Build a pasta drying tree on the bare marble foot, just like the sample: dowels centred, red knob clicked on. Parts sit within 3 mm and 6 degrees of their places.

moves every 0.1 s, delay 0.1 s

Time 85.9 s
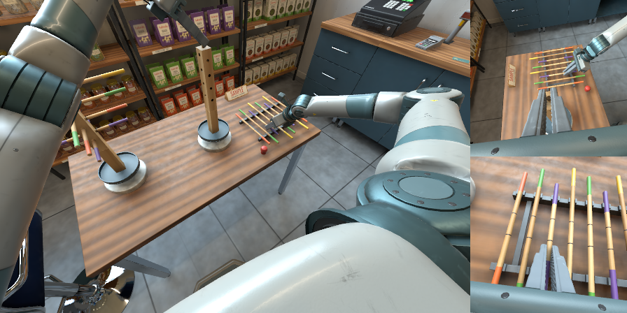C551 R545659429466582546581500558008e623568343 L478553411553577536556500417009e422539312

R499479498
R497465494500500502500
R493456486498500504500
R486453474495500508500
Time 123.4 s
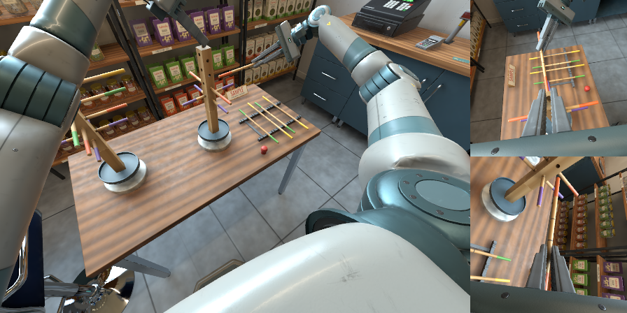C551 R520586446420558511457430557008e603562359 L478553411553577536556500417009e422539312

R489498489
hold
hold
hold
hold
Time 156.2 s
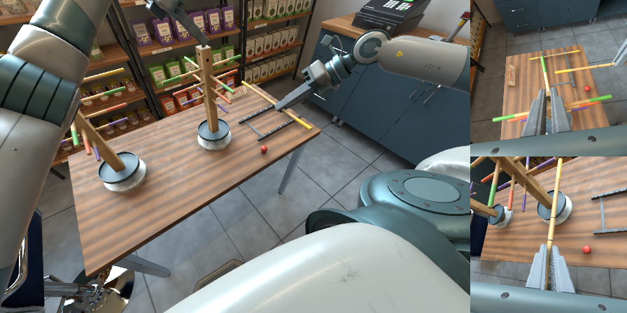C551 R537590376433573512570558542008e646542314 L478552411553577536556500417009e422538313

R468451454496495510500
R464452457497495509500
R462455461497495508500
R465464472498496507500
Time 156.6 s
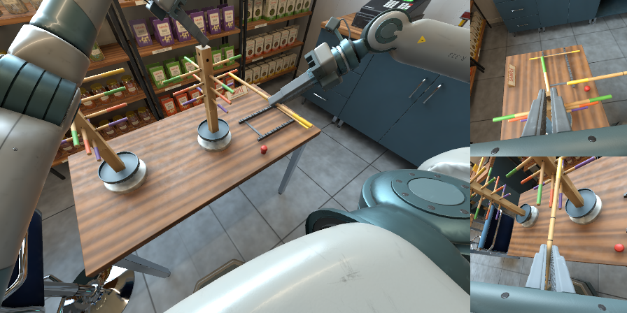C551 R526574361425566505561566543008e647541312 L478552411553577536556500417009e422538313

R469474485499497506500
R475485501
R479493510
R487497511
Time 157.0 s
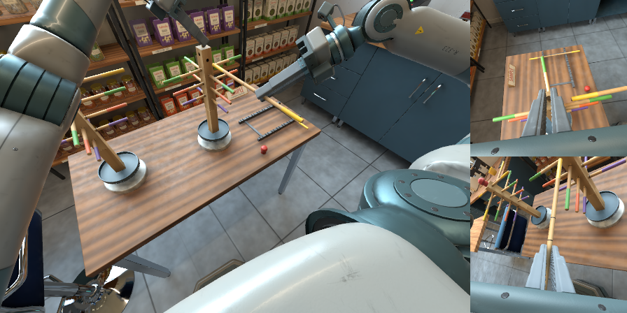C551 R516566357421562502556571544008e644544319 L478552411553577536556500417009e422538313

R493499506500500500500
hold
hold
hold
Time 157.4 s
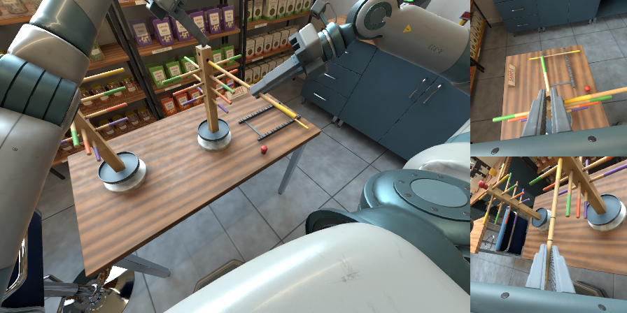C551 R513565360421561501556571543008e641546324 L478552411553577536556500417009e422538313

R499498501500500500509
R498497502
R496497505
R494498507
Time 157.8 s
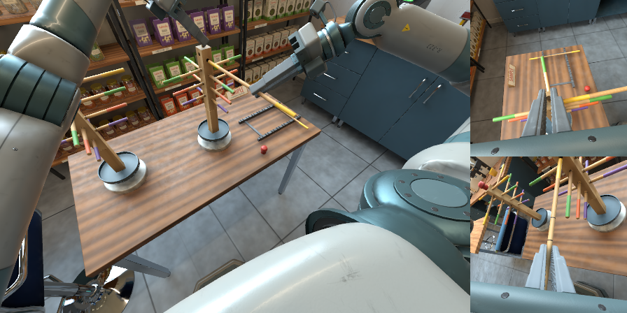C551 R513565361421561501556571543009e641546325 L478552411553577536556500417009e422538313

R492499509e491504513
R490499510e490503514
R492499507
hold
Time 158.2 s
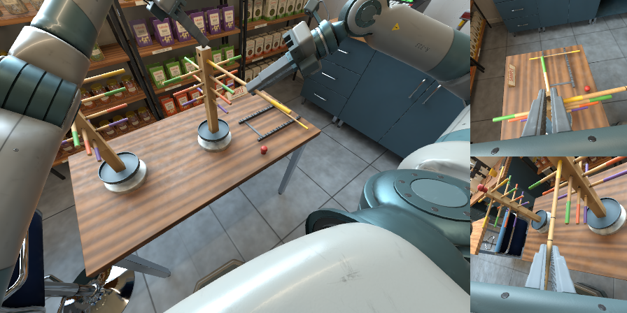C551 R511566364421561501556571543009e638548328 L478553411553577536556500417009e422539313

hold
hold
hold
R492499507
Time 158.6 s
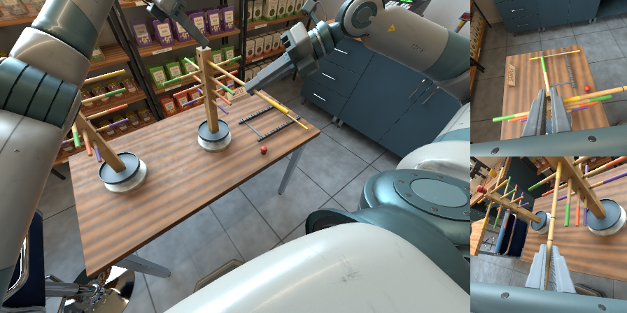C551 R510566365421561501556571543009e637549330 L478554411553577536556500417009e422539313

R484500517501500500500
R474500528e474511532 Le504497501
R470500535
R467498539
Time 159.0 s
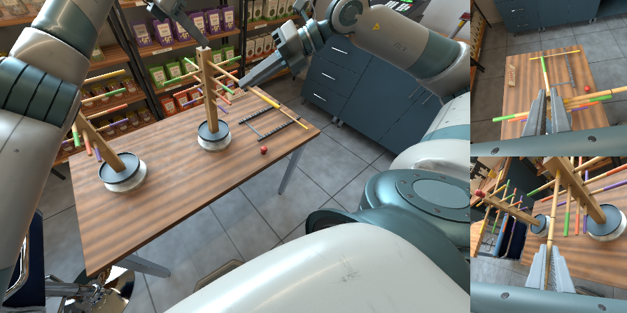C551 R505566371421561501556571544009e633551335 L478553411553577536556500417009e422539313

R466498541501501500500
R466499541
R466499541
R467498539
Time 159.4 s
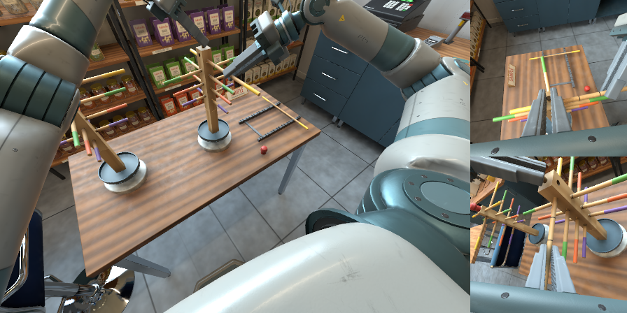C551 R494566386421561501556571544009e620554348 L478553411553577536556500417009e422539312

R468498537
R474498531
R480499524
R489499513
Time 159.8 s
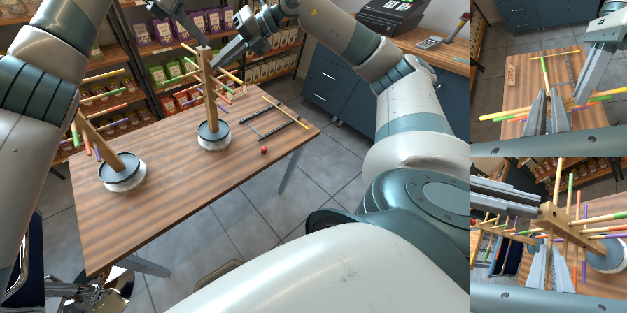C551 R484566398421561501556571544009e606556357 L478553411553577536556500417009e422539312

R495499505
hold
hold
hold
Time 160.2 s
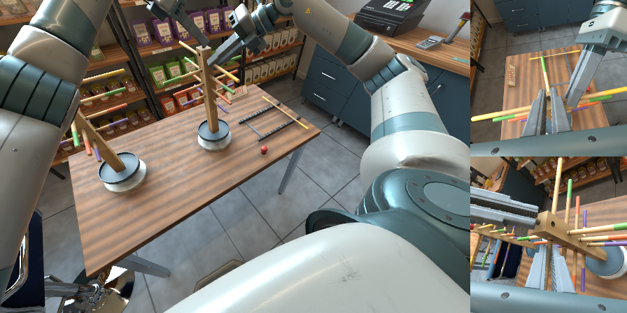C551 R482566401421561502556570544009e603557359 L478553411553577536556500417009e422539312

R499498498500500500517
hold
hold
hold
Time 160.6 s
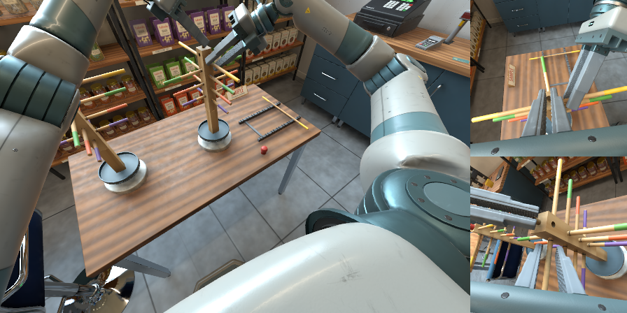C551 R482566401421561502556571544026e603557359 L478553411553577536556500417009e422539312

R501498498
R508489498e503494499
R516480499e507490497
R524475500501500500500
R529479502502500499500
R537494507503501497500
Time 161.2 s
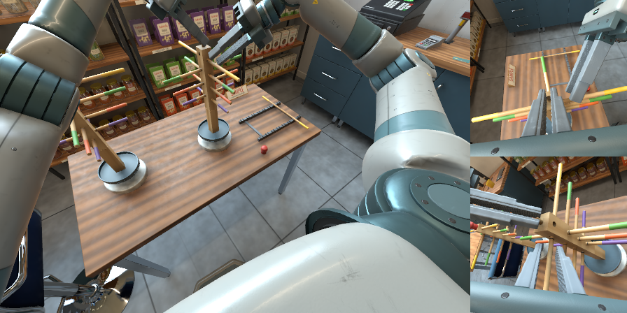C551 R486560401421561502556570544026e605553358 L478552411553577536556500417009e422538312

R543511514505501495500
R548528519506501494500
R549537522507501494500
R548542524507502493500
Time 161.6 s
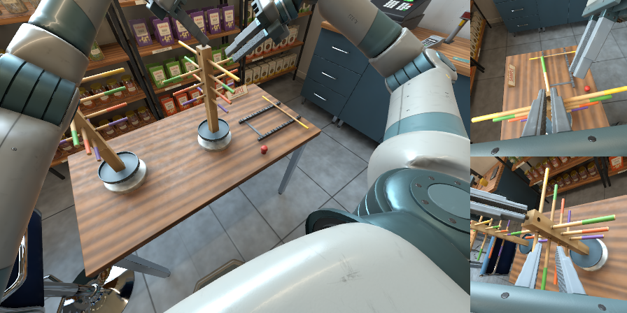C551 R500562405424564506559566547026e613553353 L478552411553577536556500417009e422538312

R547543524508502492500
R546544524508502492500
R546545524508502492500
R547545525509502491500
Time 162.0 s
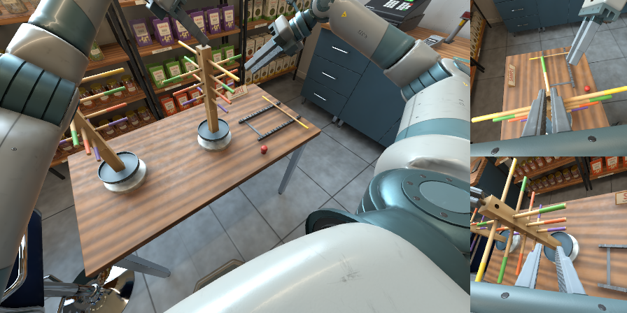C551 R516577414429570513565556551026e621555347 L478552411553577536556500417009e422538312

R547545525509502491500
R548543525509501490500
R548543524509501490500e510500490
R549542524509502490500
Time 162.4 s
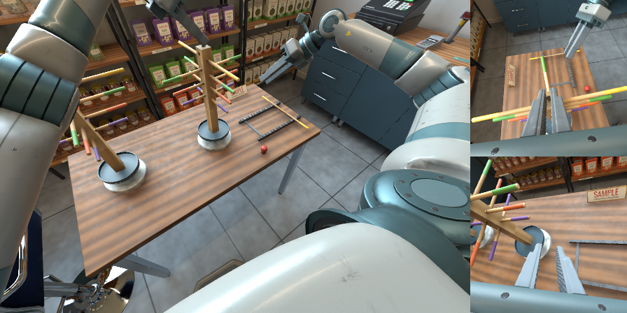C551 R532593423437575522571544555026e626556341 L478552411553577536556500417009e422538312

R549542524509502490500
R551542523509502489500
R551541523509501489500
R552540522509501489500
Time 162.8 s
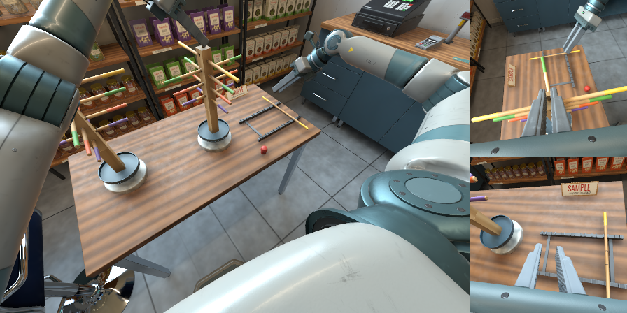C551 R549608431446579530576530557026e630557338 L478553411553577536556500417009e421539312

R551540522509502490500
R550542522508502490500
R548543521508502490500
R541544521508501490500
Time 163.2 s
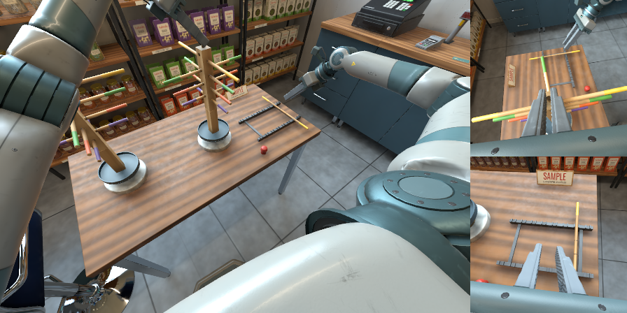C551 R567623439457581539580515558026e632558335 L478553411553577536556500417009e421539312

R532544519507501491500
R518539515505501493500
R507531511503501496500
R500518506
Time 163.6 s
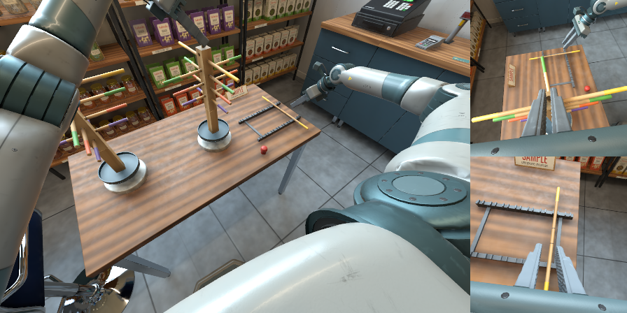C551 R579638446465582545581502558026e630562337 L478553411553577536556500417009e421539312

hold
hold
hold
R496509502
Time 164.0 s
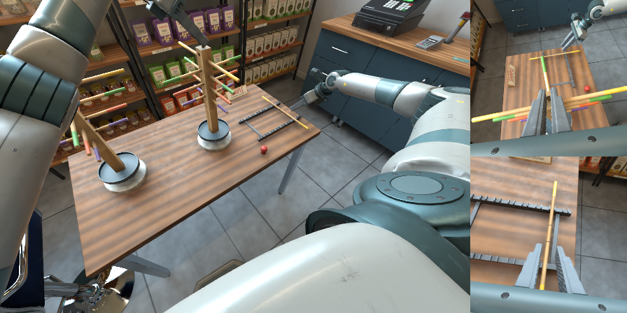C551 R579643448467582547581500558026e628565338 L478553411553577536556500417009e421539312

R493520506
R491532508
R492534507
R495531504
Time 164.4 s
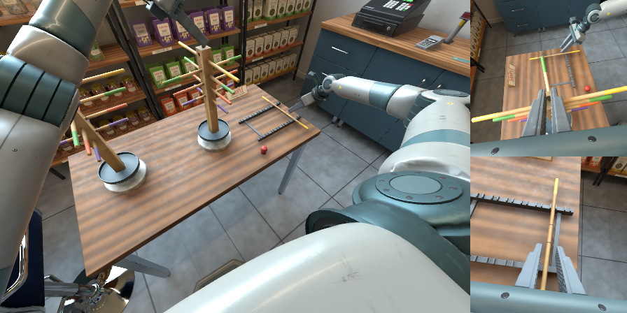C551 R578649450467582547581500558026e625568340 L478553411553577536556500417009e421539312

R497525502
R499514501
hold
R499500499
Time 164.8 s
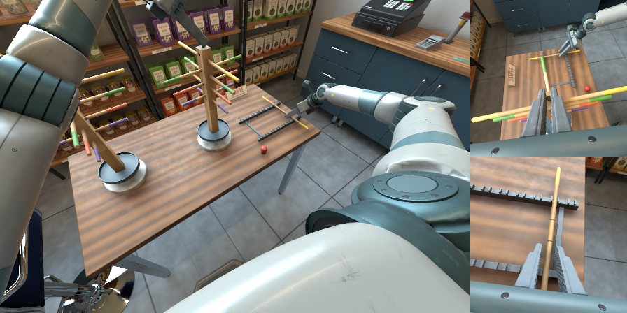C551 R576659451467582547581500558026e621574343 L478553411553577536556500417009e421539312

hold
R499498499501500500474
hold
hold
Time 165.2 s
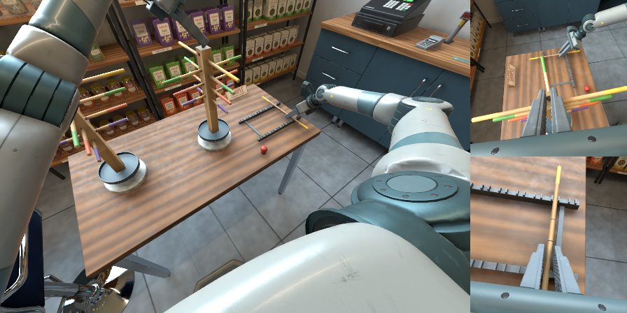C551 R576659452467582547581500558009e621574343 L478553411553577536556500417009e421539312

R500498498
R500492498e498497504
R500481498
R499469499501498499500
R497463500503494499500
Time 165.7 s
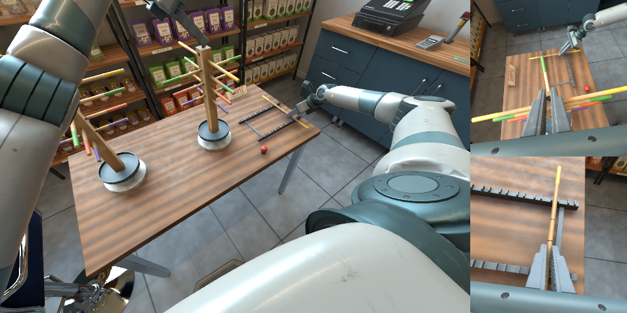C551 R576657452467582547582500558008e622572342 L478553411553577536556500417009e421539312

R493457503506489499500
R488450506509484499500
R482445508510480498500
R477443509511479497500
